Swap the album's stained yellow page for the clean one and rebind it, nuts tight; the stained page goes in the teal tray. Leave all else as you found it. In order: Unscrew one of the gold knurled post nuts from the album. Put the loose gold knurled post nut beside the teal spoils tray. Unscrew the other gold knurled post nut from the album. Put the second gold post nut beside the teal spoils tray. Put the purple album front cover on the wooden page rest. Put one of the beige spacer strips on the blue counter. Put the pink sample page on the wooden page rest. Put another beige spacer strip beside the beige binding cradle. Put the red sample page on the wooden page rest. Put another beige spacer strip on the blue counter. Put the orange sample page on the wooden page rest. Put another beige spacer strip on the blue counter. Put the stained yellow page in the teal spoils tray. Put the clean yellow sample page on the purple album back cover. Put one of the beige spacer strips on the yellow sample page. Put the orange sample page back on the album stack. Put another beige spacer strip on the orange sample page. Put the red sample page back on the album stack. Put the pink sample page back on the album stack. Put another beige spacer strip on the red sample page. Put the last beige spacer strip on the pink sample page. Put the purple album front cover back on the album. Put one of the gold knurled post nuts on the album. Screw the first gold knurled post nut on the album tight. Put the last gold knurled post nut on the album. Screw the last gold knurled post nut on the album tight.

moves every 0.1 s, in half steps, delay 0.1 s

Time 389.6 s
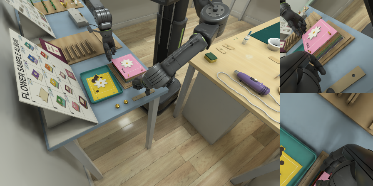C550 R462628415534557425477582552017t513524605i520554605m505555605r492534555l482533550e426571504 L505634364500600500556500417018t514482591i514440591m506464562r492466555l482468550e567564389

R487508522
R476486528498498501500e481484527
R465468530494494502500
R434460527487486506500
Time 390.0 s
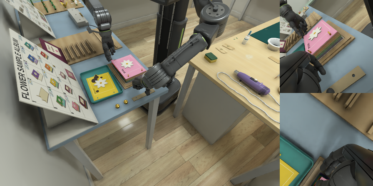C550 R459629418533558425476582552017t513524605i520554605m505555605r492534555l482533550e425571505 L505634364500600500556500417018t514482591i514440591m506464562r492466555l482468550e567564389

R403462522478476511500
R370468524470470515500
R353476531466466516500
R346482544465466514500
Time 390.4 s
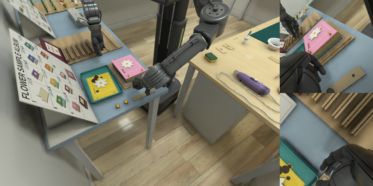C550 R444623422540551424466586539017t513524605i520554605m505555605r492534555l482533550e419567515 L505634364500600500556500417018t514482591i514440591m506464562r492466555l482468550e567564389

R346486557465468514500
R350490570465470514500
R353494578465474514500
R357500585465480514500
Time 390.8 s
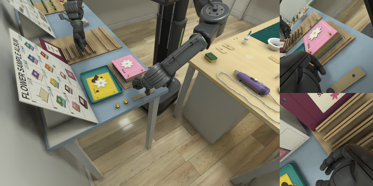C550 R420621430551539423455588515017t513524605i520554605m505555605r492534555l482533550e415566532 L505634364500600500556500417018t514482591i514440591m506464562r492466555l482468550e567564389

R358502587464484513500
R360506588462490514500
R358508587462496517500
R357512579459502519500
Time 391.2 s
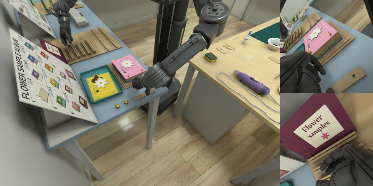C550 R394621444555526421448585491017t513524605i520554605m505555605r492534555l482533550e417571547 L505634365500600500556500417018t514482591i514440591m506464562r492466555l482468550e567564389

R354514572456508522500
R352516558453514525500
R356518544452520527500
R398516529463516521500
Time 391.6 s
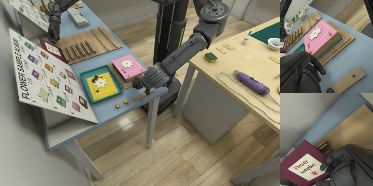C550 R373622453550513414439575476017t513524605i520554605m505555605r492534555l482533550e419577547 L505634365500600500556499417018t514482591i514440591m506464562r492466555l482468550e567564389

hold
R485506505491506505500
hold
hold
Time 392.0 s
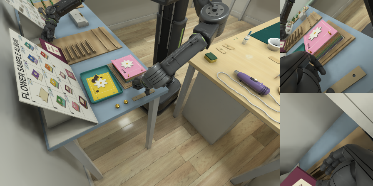C550 R362624456544505410432567471017t513524605i520554605m505555605r492534555l482533550e422583538 L505634364500600500556499417018t514482591i514440591m506464562r492466555l482468550e567564389

hold
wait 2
R504498499 L503500500
hold
R504498499
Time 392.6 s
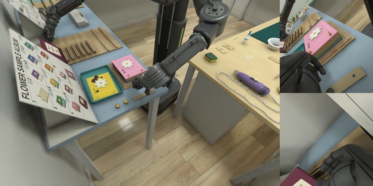C550 R362624455544505410432567471017t513524605i520554605m505555605r492534555l482533550e422583538 L505634364500600500556499417018t514482591i514440591m506464562r492466555l482468550e567564389

L501498502
hold
hold
R512496487 L501516502498502501500
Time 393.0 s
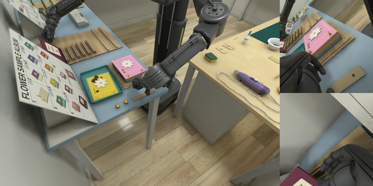C550 R363624455544505410432567471017t513524605i520554605m505555605r492534555l482533550e422583538 L505634364500600500556500417018t514482591i514440591m506464562r492466555l482468550e567564389

R521496472500498503500 L501536502500504503500
R529496460 L501548502
R530496456 L500546503501504502500t500497499i500503500
R530496456498500501500 L501532502500502500500t501495499i501505500
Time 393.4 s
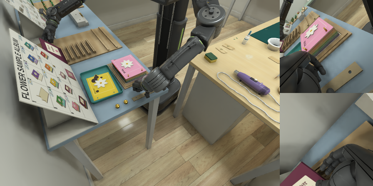C550 R365624451544506410431567470017t513524605i520554605m505555605r492534555l482533550e422583538 L505639364499600500555500416018t514482591i514440591m506464562r492466555l482468550e565566390

R529498460t500504500i500497500m500497500 Lt501495500
R521498472t500506500i500495500m500495500 Li501505500
R513500484t500506500i500495500m500495500 Li500505500
Rt500506500i500495500m500495500 Lt500498500i500505500
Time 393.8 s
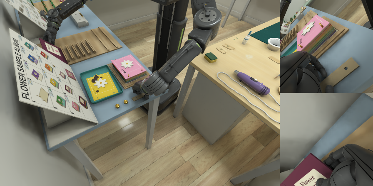C550 R369624445544505410431566470010t513528605i520551605m505551606r492534555l482533550e423584537 L505642364499600500554500416009t514477590i515446591m506464562r492466555l482468550e563569390

R502500499t500505500i500495500m500494500 Lt500498500i500505500
R500500500t500506500i500495500m500494500 Lt500497500i500499500
R499500498i500494500 Lt500497500
Rt501515494i498494497m500494496r500500499l500500499 Lt500497500i500498500
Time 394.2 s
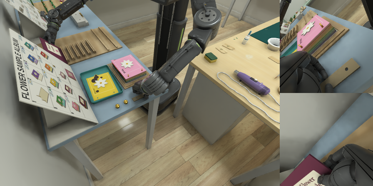C550 R369624444544505410431566470001t513533606i520546606m505546607r492534555l482533550e423585536 L505642364500600500554500416005t514474590i515449592m506464562r492466555l482468550e563569390

R499498498t503528485i496488493m499488491r500500497l501500498 Lt500497500
R496484498t505536476i495484490m499483488 Lt500497501
R492470497t506533478i497482490l501500498 Lt500497501
R488458495t506533479m500482489r500500498l501500498
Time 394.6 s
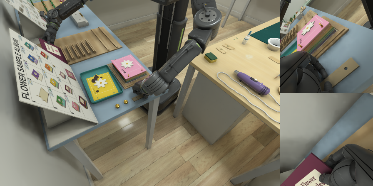C550 R368623443544505410431566470000t512536604i520545605m504546605r492534553l483533548e422584535 L505642364500600500554500416001t514469590i515447592m506464562r492466555l482468550e563569390

R488454495r500500498 Lt500498500
R492464497r500500498l500500498 L501488504t500498500
L501474504t500498500
Rm498483490r500500498l500500498 L498456510t500497500
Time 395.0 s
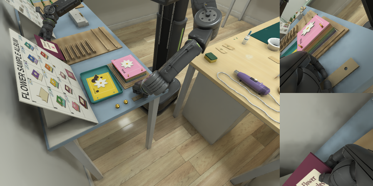C550 R366617442544505410431566470000t513536604i518546605m506545605r492534551l483533546e421581535 L505642364500600500554500416000t514467590i515447592m506464562r492466555l482468550e563569390

L496442517
L490432535t500497500
Rr500501498l500501499 L485428550t500501500i500501500e533462493
R503498500 L480434569500498500500t501499498i501504498m500500498r500500499l500499499
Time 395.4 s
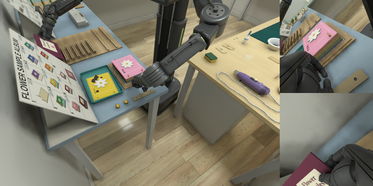C550 R366617442544505410431566470000t513536604i518546605m505545605r492534549l482533544e421581535 L504633368500600499554500416000t514464590i515447592m506464562r492466555l482468550e568565389

L475446585t500498500i500505500m499500500r499500500l500499500
L471464593
L468478593503498500500i500504501m500500501r500500501l500500501
Rr499501499l500501499 L468494583i501505500
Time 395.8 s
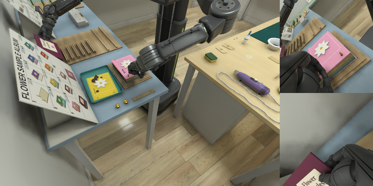C550 R366617442544505410431566470000t513536604i518546605m505545605r492534548l482534543e421581535 L499625380500600499555499416000t515463590i515452592m505464562r491466555l482467550e574560389

L470504570i501505499
L479506547t500499499i500502499
L491504526t500497498i500503498m500500498r500500498l500500498
hold
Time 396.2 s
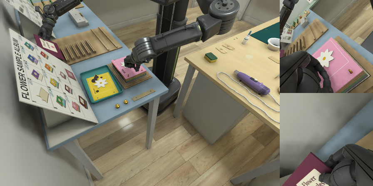C550 R366617442544505410431566470000t513536604i518546605m505545605r491535547l482535543e421581535 L495625390500600500555500417000t514464591i516454592m505464562r492466556l482467550e574560389

Lm500500497r500500497l500500498
Lt501497499l500500498
Lm500500498r500500498
Lr500499498l501500498
Lm500500499
R503498503
hold
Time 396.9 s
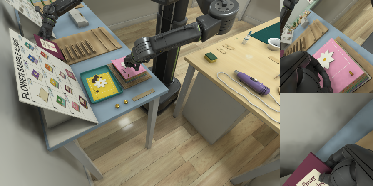C550 R366617442544505410431566470000t513536604i518546605m505545605r491535547l482535543e421581535 L495625391500600500555500417000t514463590i516454592m506464558r492465551l482467546e573560389

R501496504 Lt500498499i500502499
hold
hold
hold
L520506462i501501499e496496498
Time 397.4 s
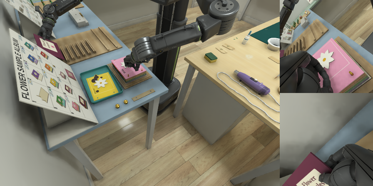C550 R366617442544505410431566470000t513536604i518546605m505545605r491535547l482535543e421581535 L495625391500600500555500417000t514463590i516454592m506464558r492465551l482467546e573560389

L539514422t500503500i500497499m500500501r500500501l500500501
L550526392t500512501i499490500m500500502r500501502l500500502
L549534385500502500500t500517501i498486500m500500504r500502503l500500503
L540536395t499516501r500501503
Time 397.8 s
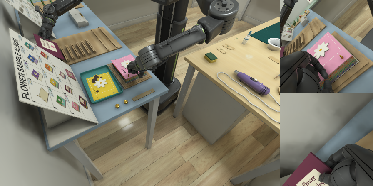C550 R366617442544505410431566470000t513536604i518546605m505545605r491535547l482535543e421581535 L501629377500600501555501417006t514473591i515445592m506464560r492466553l482467548e573561389

L530534414
L519524442t500503499i500499500l500500501
Rt504533480i497481491r500501500 L511514467r500500501
hold
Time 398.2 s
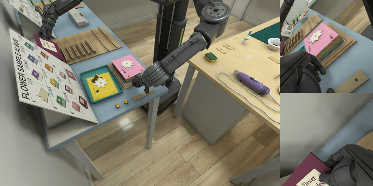C550 R366617442544505410431566470000t513536604i518546605m505545605r491535547l482535543e421581535 L504633366500600501554501416018t514482591i514440592m506464562r492467555l482467549e568564389

L505502496
Ri496483491
L501500502
hold
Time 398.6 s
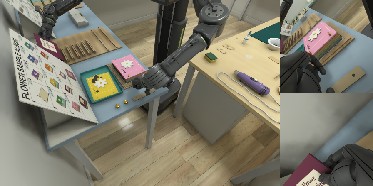C550 R366617442544505410431566470000t513536604i520545605m505545605r491536547l482535543e421581535 L505634364500600500554500416017t514481590i514440592m506464562r492467555l482467550e567565389

Rt505534479i496485492
hold
hold
Rt505533479i497481490
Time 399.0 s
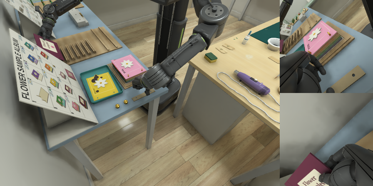C550 R366617442544505410431566470000t513536604i517546605m505545605r491536547l482535543e421581535 L505634364500600500554500416017t514481590i514440592m506464562r492467555l482467550e567565389

hold
Rm499485491
Ri496483492
L503498503
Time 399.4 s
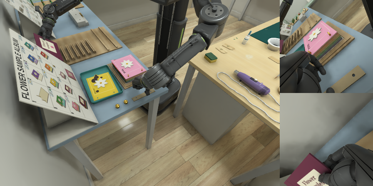C550 R366617442544505410431566470000t513536604i521545605m505545605r491536547l482535543e421581535 L505634364500600500554500416017t514481590i514440592m506464562r492467555l482467550e567565389

hold
Ri497481490m500485492
hold
hold
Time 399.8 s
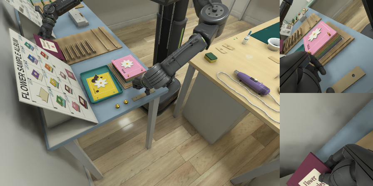C550 R366617442544505410431566470000t513536604i519546605m504545605r491536547l482535543e421581535 L505634365500600500554500416017t514481590i514440592m506464562r492467555l482467550e567565389

L501516502
L501536502
L501548502
L500546500497500500500
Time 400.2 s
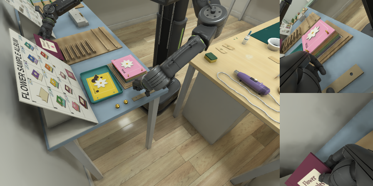C550 R366617442544505410431566470000t513536604i519545605m504545605r491536547l482535543e421581535 L505637364500600500554500416017t514481590i514440592m506464562r492467555l482467550e566566390

L501532502
hold
L501506502
Lt500497500i500503500
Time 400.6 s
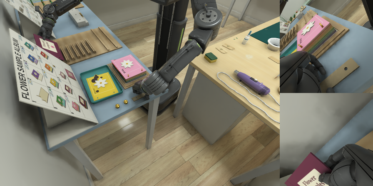C550 R366617442544505410431566470000t513536604i519545605m504545605r491536547l482535543e421581535 L505642364500600499554500416017t514481590i514440592m506464562r492467555l482467550e564569390

Rt503533479 Lt500495500i500505500
Li500505500
Li501505500
Li501505500
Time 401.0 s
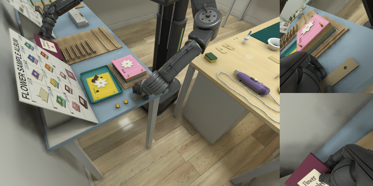C550 R366617442544505410431566470000t512536604i519545605m504545605r491536547l482535543e421581535 L505642364500600499554499416010t514477590i514445592m506464562r492467555l482467550e564569391

Lt501498500i501505500
Lt500500499i500502499
Lt500497498i500503497m500500498r500500498l500500498
Lm500500497
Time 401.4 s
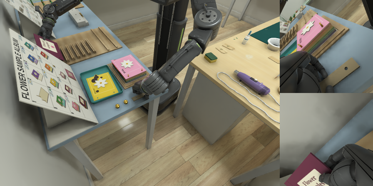C550 R366617442544505410431566470000t512536604i519545605m504545605r491536547l482535543e421581535 L505642364500600499554499416009t514477590i515447592m506464562r492467555l482467549e564569390

Lt501495498i501505498r500500497
Lm500500497l501500498
Lr500500498
Li501506498m500500497r500500498l501500498
